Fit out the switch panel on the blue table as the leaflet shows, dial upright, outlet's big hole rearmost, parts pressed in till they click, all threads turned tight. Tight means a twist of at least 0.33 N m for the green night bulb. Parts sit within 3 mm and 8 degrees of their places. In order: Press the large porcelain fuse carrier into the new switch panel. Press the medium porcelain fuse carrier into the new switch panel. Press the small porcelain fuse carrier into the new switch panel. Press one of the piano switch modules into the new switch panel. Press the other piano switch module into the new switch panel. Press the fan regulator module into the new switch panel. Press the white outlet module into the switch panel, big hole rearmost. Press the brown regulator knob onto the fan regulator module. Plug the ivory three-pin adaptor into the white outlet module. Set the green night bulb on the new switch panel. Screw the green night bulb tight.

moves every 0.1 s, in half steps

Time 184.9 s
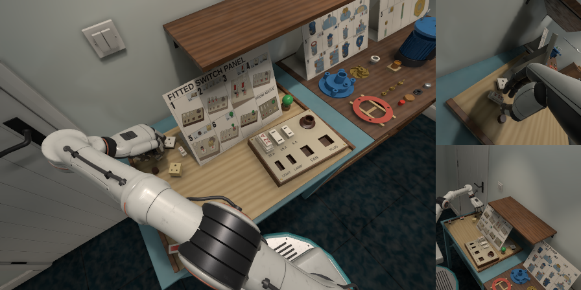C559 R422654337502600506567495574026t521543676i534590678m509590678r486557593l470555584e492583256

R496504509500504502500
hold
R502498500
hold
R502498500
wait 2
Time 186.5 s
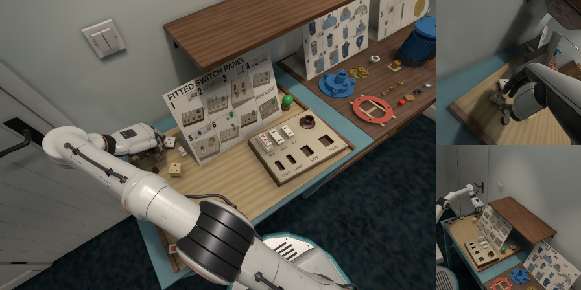C559 R421655340501600505569496572027t521542676i534590678m509590678r486557593l470555584e490586257

R497524520499498498500
R497528514499496498500
R501522506
R502512500
R502504499
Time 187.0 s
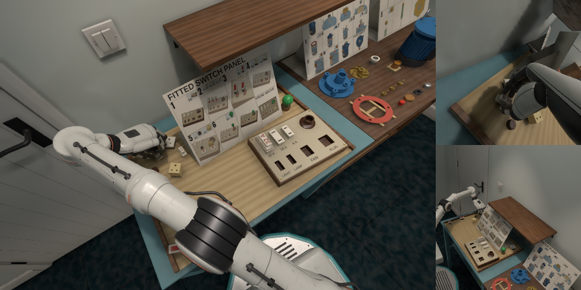C559 R420662343503600504568496573027t521542677i534590678m509590678r486557593l470555584e488590260

hold
hold
Rt500505500i500497500m500497500
Rt500507500i500495500m500495500
Rt500507500i500495500m500494500
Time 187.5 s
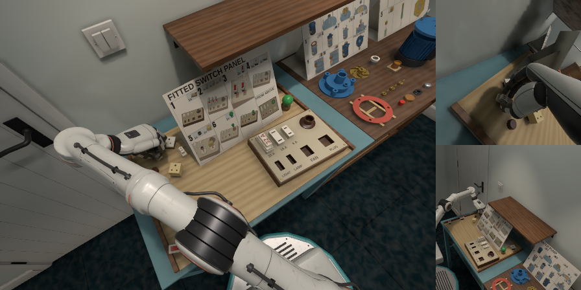C559 R420662343502600504568496573018t521547677i534587678m509587678r486557593l470555584e488590260

Rt500507500i500494500m500494500
Rt500503500i500494500m500494500
Rt501508497i499497499m500497498
Rt502521492i498492496m500492495r500501497l500501497
Rt504533487i497487495m499487493r500500496l501500496
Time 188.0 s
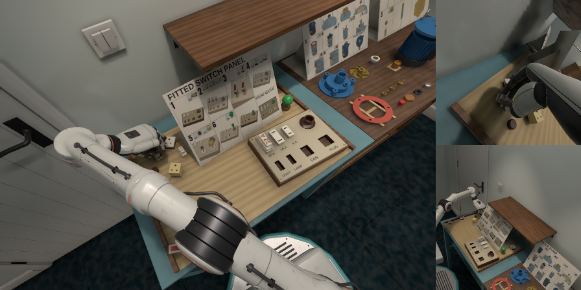C559 R420662343502600504568496573012t521550676i534584678m509584678r486557591l470556582e488590260

Rt504534487i497484494m499485493r500500496l501501496
Rr500500496l501501496
Ri497483494r500500496
Rm499484493r500501496l500501497
Rr500501496l500501497
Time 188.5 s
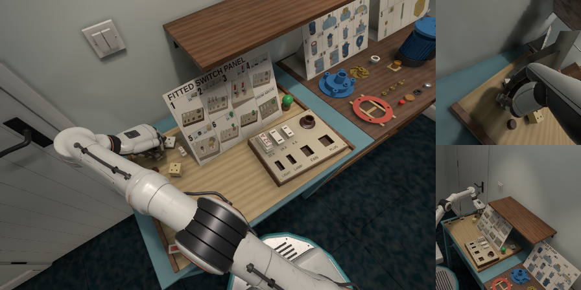C559 R420662343502600504568496573012t521551676i534584678m509584678r486557585l470558577e488590260

R502494499
R502484499r499501496l500501497
R505470495
R509450488500502502500
R515430479r500502499l500501499
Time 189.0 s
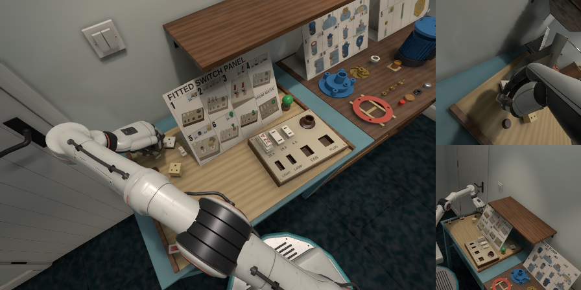C559 R421656342502600504568496573012t521551676i533584678m509584678r486558581l469559573e490588259

R530412468500504500500
R545402457498506500500
R563404451498506501500t503532487r499502499
R579414451498506501500
R597430453496508501500
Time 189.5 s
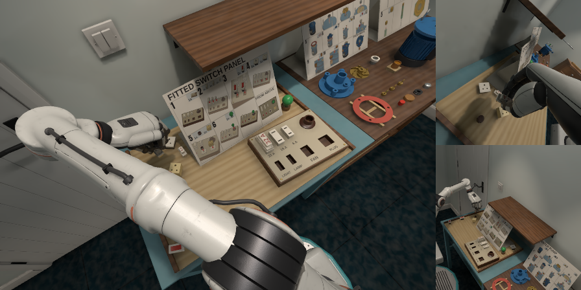C559 R434632331500600504571498570012t521551676i533584678m509584678r485561580l469560573e503569250

R610448460496510501500
R618466468496510501500
R626476472496510501500
R630486481496510499500
R632492490496512499500
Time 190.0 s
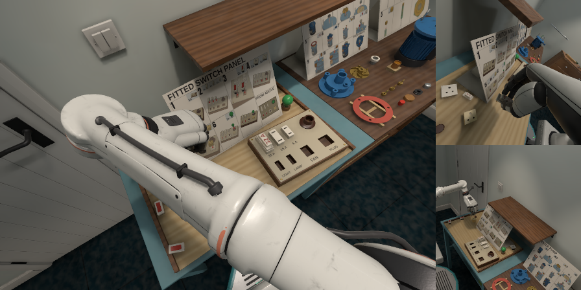C559 R468624322496600501578502563012t521551676i533584678m509584678r485561580l469560573e529552237

R631498500496512501500
R630498508496510501500
R630500516496510499500
R628500526498510500500
R627504536498510500500
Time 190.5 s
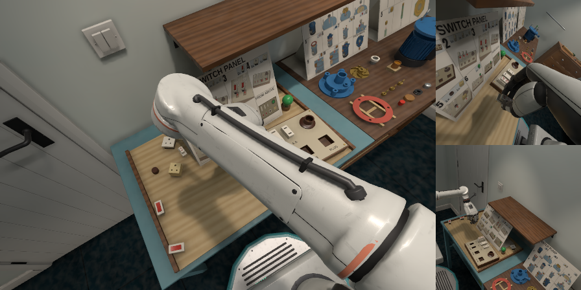C559 R502624326492600499583507556011t521551676i533584678m509584678r485561580l469560573e548548227

R623508543498510500500
R615518552498510500500
R610528558500510500500
R600544566500510500500
R585556569500508500500
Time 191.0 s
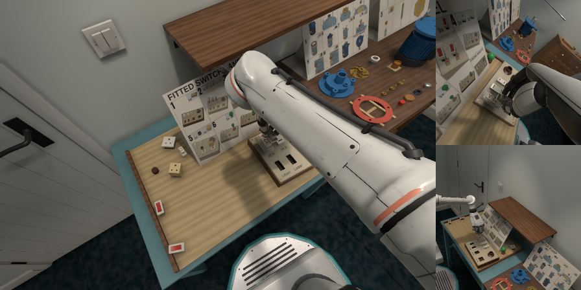C559 R528630339490599497586511549011t521551676i533584678m509584678r485561580l469560573e551548227

R563564564500506498500
R542560551502506499500
R521548534
R510536519
R504524507
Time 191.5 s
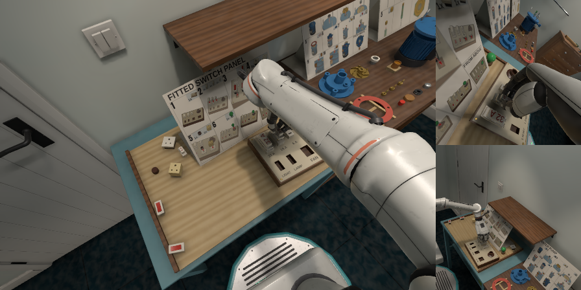C559 R539645351490599497588511546011t521551676i533584678m509584678r485561580l469560573e548549238

R501512502
hold
hold
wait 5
R500500498
hold
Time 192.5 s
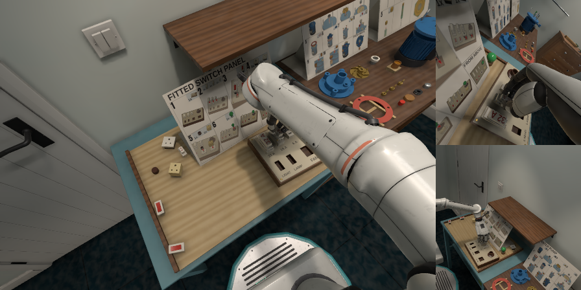C559 R539646351490599498588510546011t521551676i533584678m509584678r485561580l469560573e548549239

hold
hold
R501502502
R505506505500502502500
R503508503
R502506499
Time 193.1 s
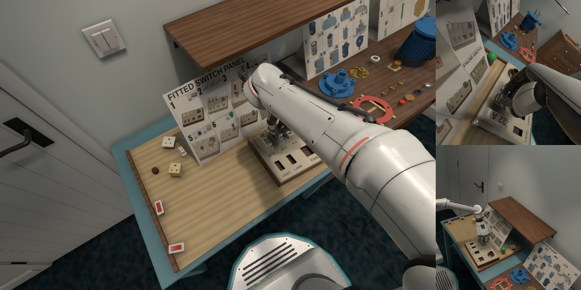C559 R539648352489599497589511545011t521551676i533584678m509584678r485561580l469560573e548550240

R503504495
R506504493
R509506496
R508504500
R507502504503500497500
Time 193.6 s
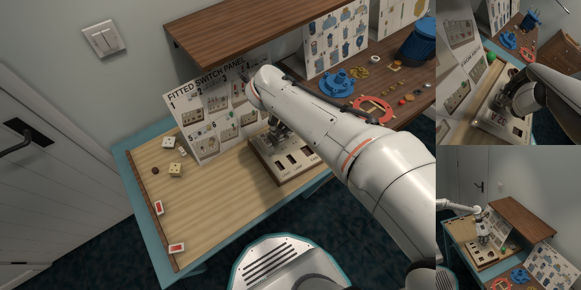C559 R540648352489599497589511545011t521551676i533584678m509584678r485561580l469560573e548549240

R507502504504500493500
R499502498507500489500
R491502496508500485500
R489506493508500485500
R491508494507500489500
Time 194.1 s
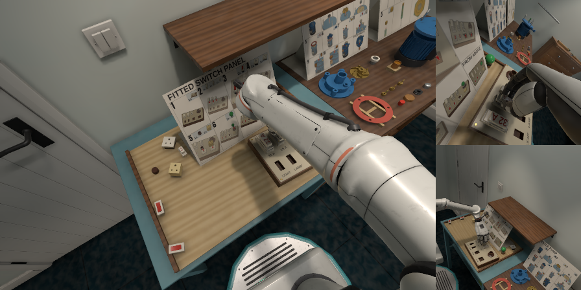C559 R540649352498600502589501545011t521551676i533584678m509584678r485561580l469560573e547550239

R495508497503500495500
hold
hold
hold
R499510498
R499516498
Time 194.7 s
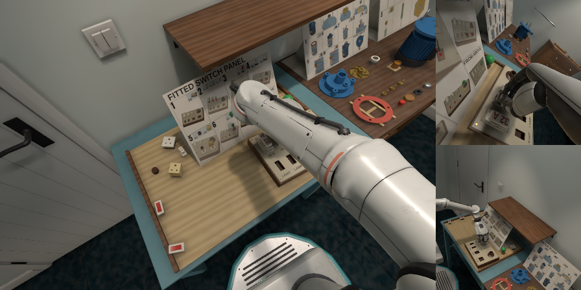C559 R539650351502600504589497545011t520551676i533584678m509584678r485561580l469560573e546550240

R500518498t504531488m499484492
R500522498
R499524498
R499524498
R500524498t505533487i498485494m499485494
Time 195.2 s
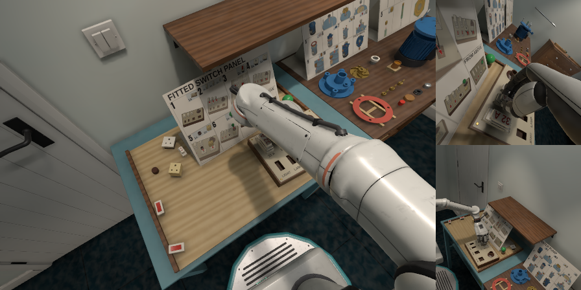C559 R539651351502600505589496545011t520551676i533584678m508584677r485561580l469560573e546550240

hold
hold
R500512498
R500504498t503525491i498488496m500489495
R500500498t501509498i499496499m500496499
Rt500499500i500501500m500500499
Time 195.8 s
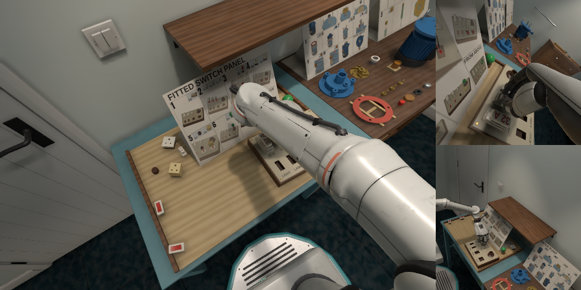C559 R539651351502600504589497545012t521551676i534584678m508584677r485561580l469560573e546550240

R500500500t500499500m500501500
Rt500499500i500501500m500501500
Rt500498500i500502500m500502500
R500496498i500503500
R500486498t500498499m499502499
R499474498t500498500i500501500m500501500r500499502l500499502
R486472491499498496500t501498500i500499500r500499505l501497507
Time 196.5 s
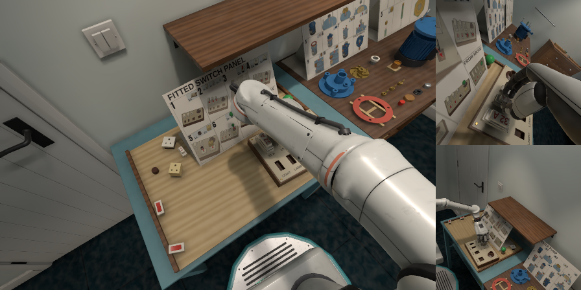C559 R539648351501600504589497545021t520546676i534588678m508588677r485561580l468560573e546549239

R470474481499498494500t501496500i500502500m501503501r500498505l501498505
R448478467500496492500t501496500i500503500m501504501r500498509l501498507
R428484455498496489500l501499505
R408486446499496487500t500498500i500502500r500499507l501498504
R396486443499494487500r500500503l501500502
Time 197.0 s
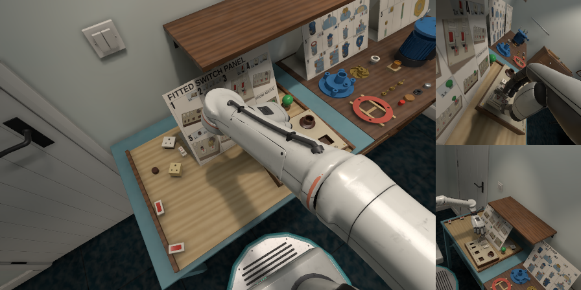C559 R523643342510599504587489548028t521542676i534591678m509592678r486558592l469556583e543549236

R390490443498494489500r500499502l501500502
R387494447498494489500
R383494454499494487500
R378496461499494487500
R378500469499496487500
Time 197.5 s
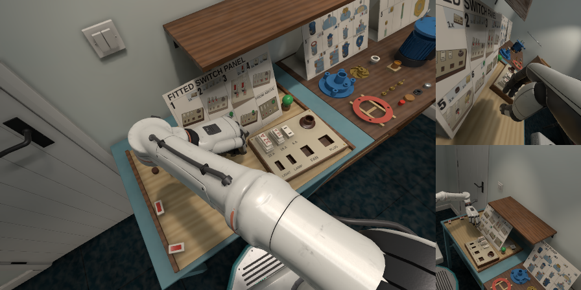C559 R492640329523597506582477553029t521541676i534592678m509592678r486557594l470556585e529553241

R378504476501496488500
R377510482501494488500
R378514488501492488500
R379520498498490489500
R382526512498490491500
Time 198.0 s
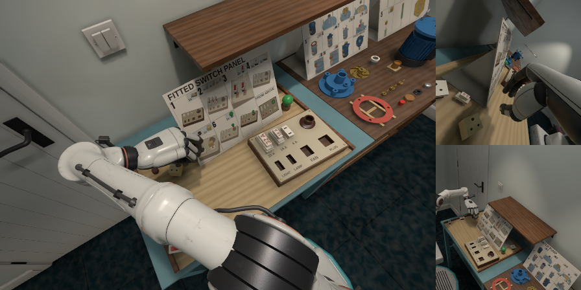C559 R459642325535593509575466557029t521541676i534592678m509592678r486557594l470556585e502569248

R402538535497488493500
R421546556495488495500
R454550565495488497500
R483550564496490499500
R505538550498492501500
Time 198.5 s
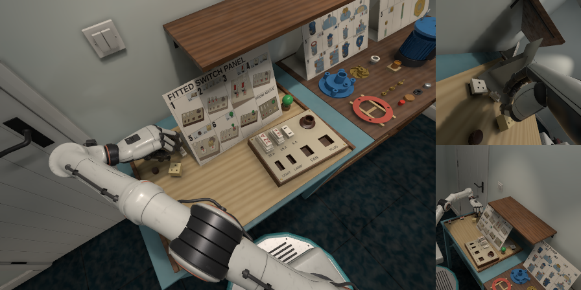C559 R441653337541591508568464564029t521541676i534592678m509592678r486557594l470556585e486593258

R515524534497494503500
R516512520
R512504511
R505500505
hold
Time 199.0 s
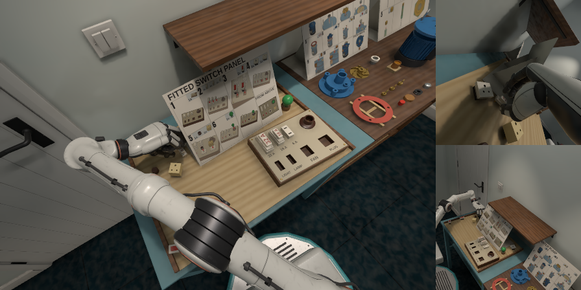C559 R443658343540591508566466567029t521541676i534592678m509592678r486557594l470556585e487592260

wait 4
R504498499
hold
hold
hold
R508502500500504500500
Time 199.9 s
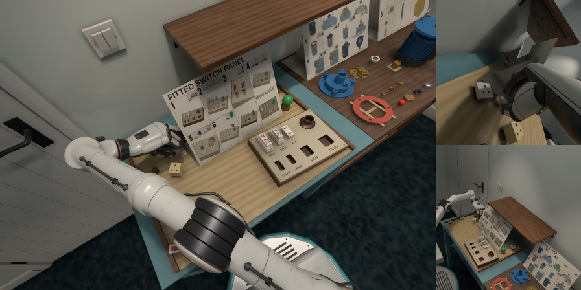C559 R444658344539592508566466567029t521541676i534592678m509592678r486557594l470556585e487592260

R514510501500510500500
R514520503500512500500
R512526503500510500500
R510522500502506500500
R506512499
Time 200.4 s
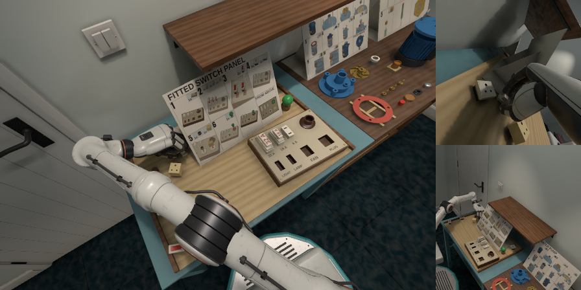C559 R446663344540591505571465561029t521541676i534592678m509592678r486557594l470556585e486596263

R502504499500502500500
hold
hold
Rt500502500i500498500m500497500
Rt500505500i500496500m500494500
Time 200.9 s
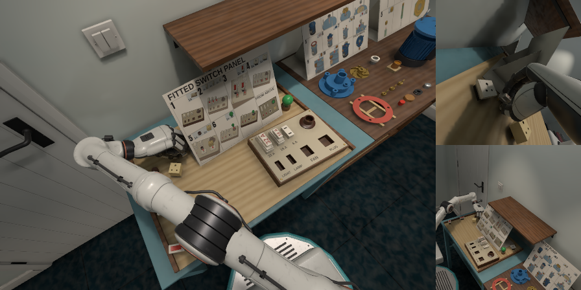C559 R446664344540591505572465560027t521542676i534591678m509590678r486557594l470556585e486597263

Ri500495500
Rt500504500i500495500m500494499
Rt500504500i500495500m500494500
Ri499500500m500495500
Rt500501500i499499500m500499500
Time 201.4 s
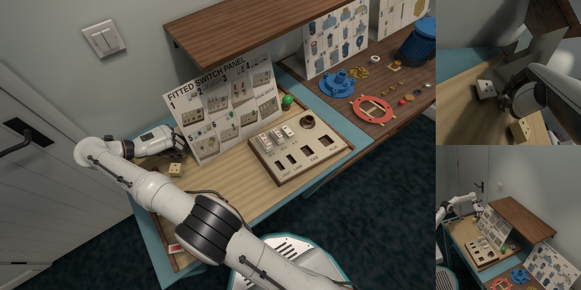C559 R446664344540591505572465560016t521547677i534586678m509583679r486557594l470556585e486597263

Rt501507498i499496499m499498498r500501498l500500498
Rt501512496i499493498m499495497r500500496l501500496
Rt501514496i499493498m499494497r500500496
Rt501514496i499492498m500493497r500500496l501501496
Rr500500496l501501496
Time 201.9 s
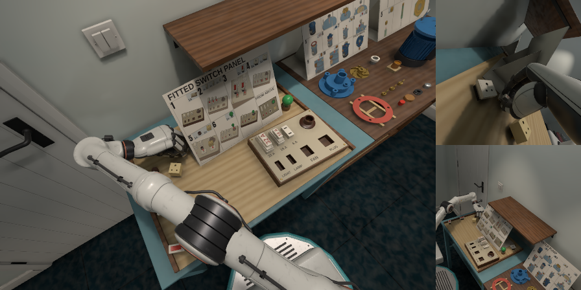C559 R446664344540591505572465560014t521549676i533585678m509583678r486557588l470556580e486597263

Rr500501496
Rr500501496l500501497
Rr500501496l500501497
R502498499
R499496496r500501497l500501497
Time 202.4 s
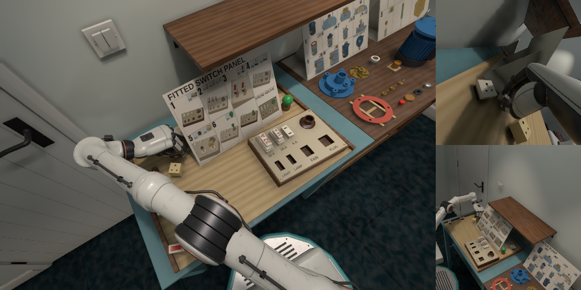C559 R446664344540591505572465560014t521548676i534584678m509583678r486558583l470558575e486597263

R493492494498500501500
R484492490497500503500r499502498l500501498
R477492486497500505500
R472496481496500507500
R472496481496500507500r500502499
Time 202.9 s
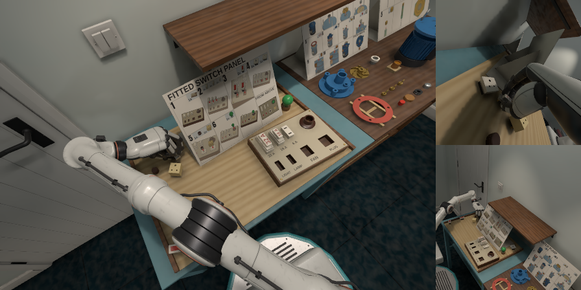C559 R439663340536593502573470561014t521548676i533584678m509583678r486560580l469559573e484600262

R475498484495500505500
R480502489497500505500
R489504493
R497502495498500501500t501510497i499495498m499495498
Rt500503499i500498499m500498499
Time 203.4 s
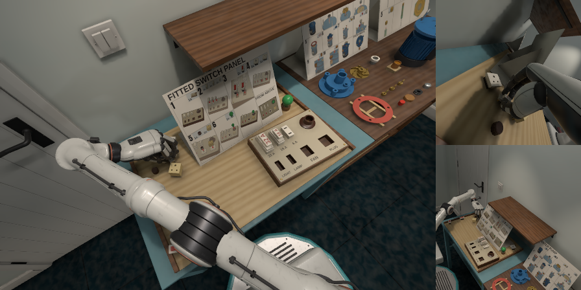C559 R435664338534594499574474562014t521548676i533584678m509583678r486561580l469559572e482604262

Rt500499500i500501500m500501500
R502498499t500499500i500501500
Rt500499500i500502500m500502500
Rt500498500i500503500m500503500
Rt500496500i500504500m500504500
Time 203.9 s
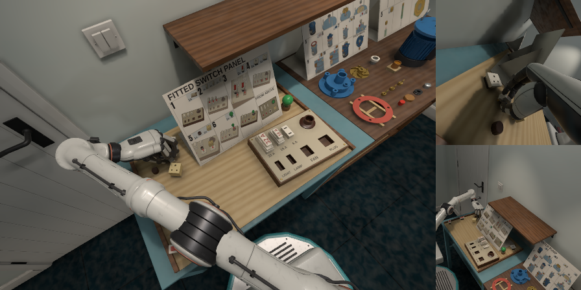C559 R435664338534594499574474562020t521545676i534588678m509586678r486561580l469559572e482605262

Rt500498500m500504500r500499501l500499501
Rr500496504l501498505
Rr500497509l500498504
Rl501498508
Rr500500504
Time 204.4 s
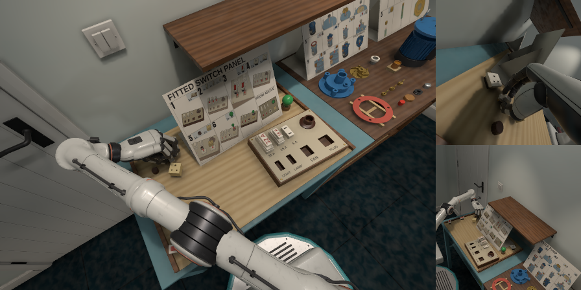C559 R435664338534594499574474562025t521544676i534590678m509589678r486558588l469556580e482605262

Rr500500503l501499505
Rr500500503
Rr500500503l500500502
Rr500500503l500500502
R502494500
R504490501501500502500
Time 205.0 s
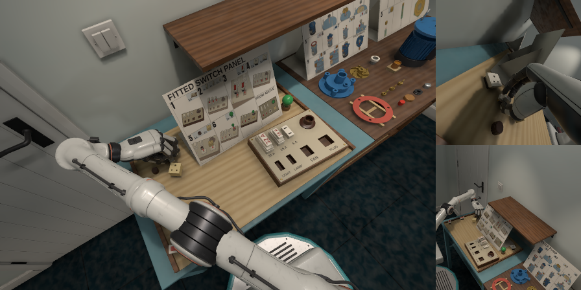C559 R435664338534594499574474562025t521544676i534590678m509589678r486557593l469555585e481605262

R506482499500502510500
R506474499498504518500
R506470499498504518500
R505468495501502515500t501500500
R507472489506502518500t501504499i500498499m500498499r500500499l501500499
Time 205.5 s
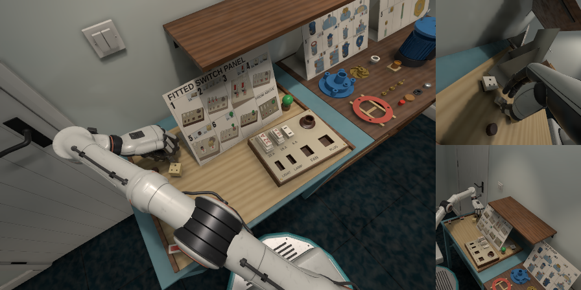C559 R435658338522598498578484560025t521544676i534590678m509589678r486557593l469555585e487594261

R508478483507502524500t501500500i500499500m499500500r500500501l501500500
R508484483505502522500t500503500i500498500m500498500r500500499l500500499
R506490485505502515500t500507498i499497499m500497499r500500496l500501497
R503496488504502509500t500499500i500500501m500500501r500500501l500500501
R504496493501500506500i500501501m500502501r500500502l500500501
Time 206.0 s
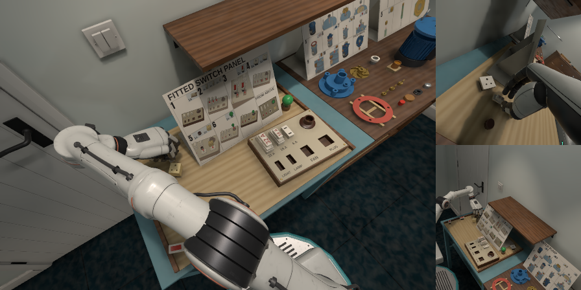C559 R435655334506600504581493558016t522549675i533587678m509587677r486557591l470556583e495579256

hold
Rt500498501
hold
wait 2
R503506507
R505514515502498500500
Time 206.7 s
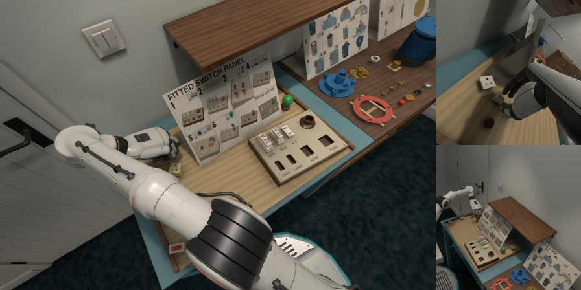C559 R435655334505600503581494559023t521544677i533588679m509589678r486557594l469556584e496579256

R506524518502496500500
R506528512
R503524505
R502514500
hold
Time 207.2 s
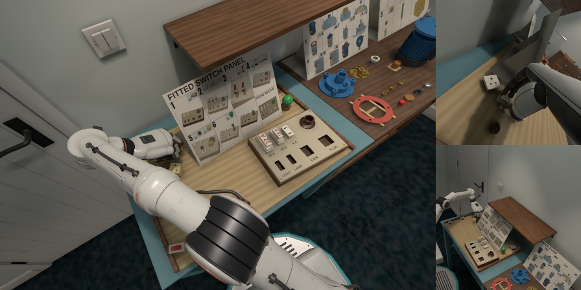C559 R436662338505600504580494560023t521544677i533588679m509589678r486557594l469556584e495580257

hold
hold
R502498500t500503500i500496500m500496500
Rt500506500i500493500m500494500
Rm500494500
Rt500505500i500493500m500494500
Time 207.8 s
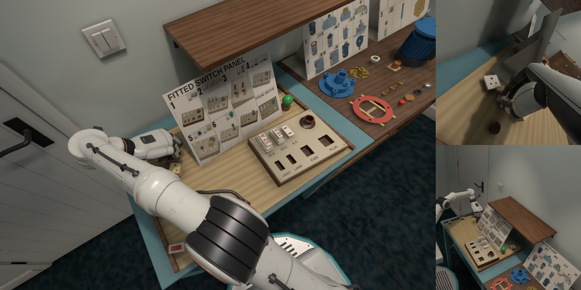C559 R436662338505600504580494560013t521549677i533583679m509584678r486557594l469556584e495580257

Rt500502500i500493500m500494500
Rt500506498i500496498m500497498l501500500
Rt502520493i498492495m499493495r500500497l501500497
Rt504532488i497487494m499488493r500500496
Rt504533487i496484494m499485493r500500496l501501496
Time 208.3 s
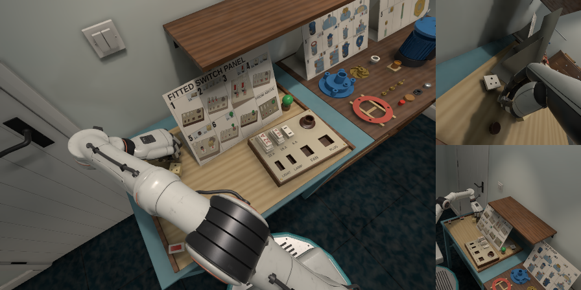C559 R436662338505600504580494560009t521551676i534580678m509581678r486557592l470556583e495580257

Rr500500496l501501496
Ri497483493r500500496
Rr500501496l500501497
Rr499501496l500501497
R502496499
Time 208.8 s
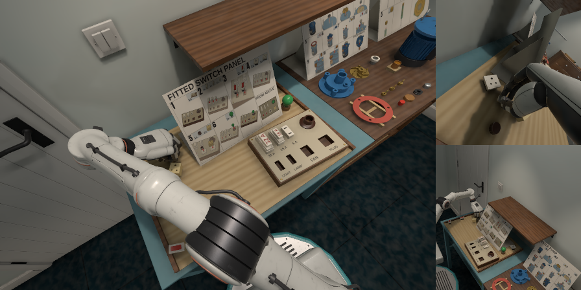C559 R436662338505600504580494560008t521551676i534580678m509581678r486558585l470558577e495580257

R502484499r500501496l500501497
R500470498
R493450494r500501497l500501497
R489436487500500498500r499502498
R501420469500502498500
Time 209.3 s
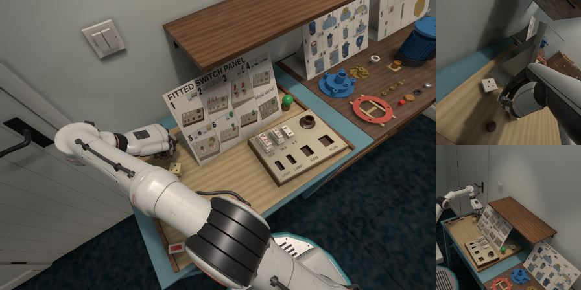C559 R434652336505600504580493560008t521551676i534580678m509581678r486559580l469559572e495579256

R524412452500504500500
R557416450498506501500
R588432459498506501500
R609446472496506501500
R618456480493506503500
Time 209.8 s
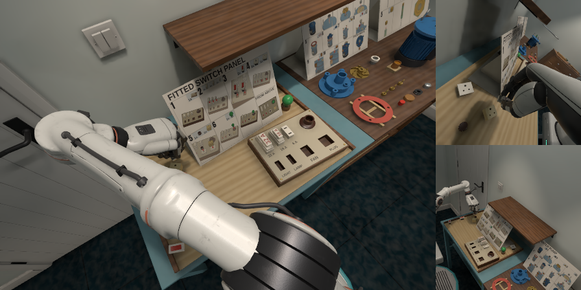C559 R448634326503600504582495557008t521551676i534580678m509581678r486560580l469559572e512562246

R623466492493506503500
R624472496496504501500
R627478501496504501500
R628482507494506501500
R628488515494506501500
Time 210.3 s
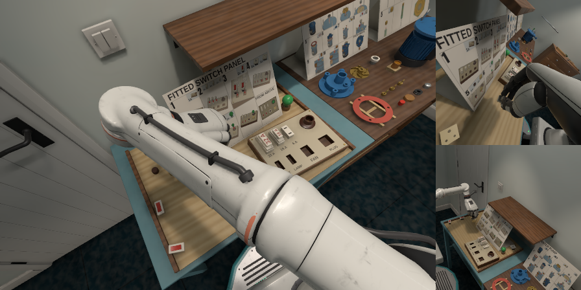C559 R483626324499600498585502553008t521551676i534580678m509581678r486560580l469559572e536550236

R626494521496504501500
R625500527498504501500
R623506535498506501500
R620512542
R616516550498504500500
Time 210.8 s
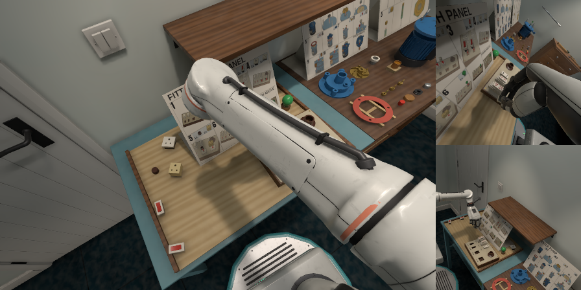C559 R516627333495600495586507550008t521551676i534580678m509581678r486560580l469559572e548548229

R610520555498504501500
R609528560500506502500
R602536565500506500500
R594546565500504500500
R571552556500504500500t505532487r500501499
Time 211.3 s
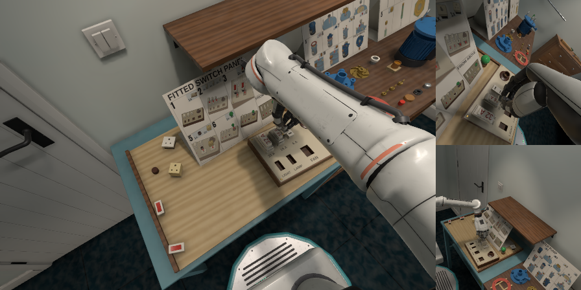C559 R543635349492599492588511547008t521551676i534580678m509581678r486560580l469559572e549549236

R551552545
R528542531500504498500
R515532522
R507520512502504499500
R503510503
